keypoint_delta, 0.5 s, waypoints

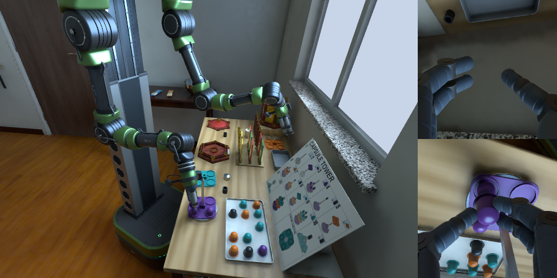R -43 634 576, 12 99 3, -26 0 97, 18, tips 0 -19 145, 12 15 146, -12 17 147. L 410 508 922, 47 86 -19, 38 0 93, 31, tips 0 24 146, 12 -23 147, -12 -23 147. Base. Camera 722, 1 53 85, 100 -3 0

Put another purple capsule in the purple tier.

R504514559492500509506500481t500505498i500497499m500495498 L501500500501500504497500496t500500500i500500500m500500500 B500500500
